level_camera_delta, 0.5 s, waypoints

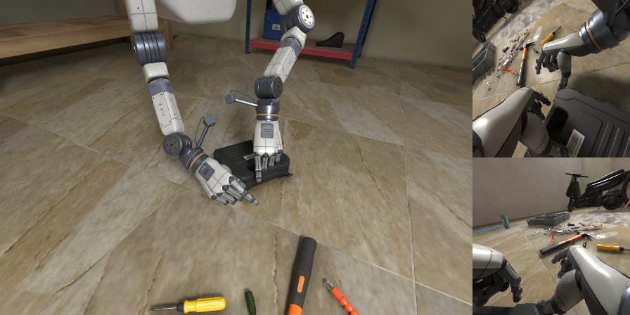R 40 438 471, 77 64 5, 27 -24 -93, 53, tips 13 0 124, 15 94 126, 6 44 75, -10 40 66, -22 39 59. L 74 432 576, -1 99 16, 1 -16 99, 59, tips 14 5 124, 15 -94 125, 6 -44 75, -10 -40 66, -21 -39 60. Camera 490, 1 57 82, 100 -2 0

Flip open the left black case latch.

R509501500500500500502t504499501i500500500m500500500r500500500l500500500 L501509505497500500485t503483501i500500500m500500500r499500500l500500500
